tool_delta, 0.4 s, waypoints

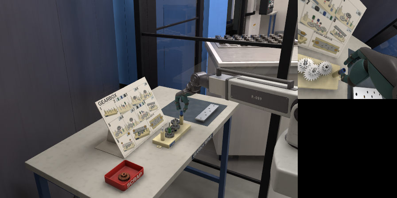R 159 659 1394, 0 100 0, -58 0 81, 27, tips 15 26 122, 23 69 123, 7 69 123, -9 31 78, -19 32 70. Base. Camera 778, -1 39 92, 100 3 0

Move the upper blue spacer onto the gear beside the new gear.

R499499516t500500500i500500500m500500500r500499499l500500501
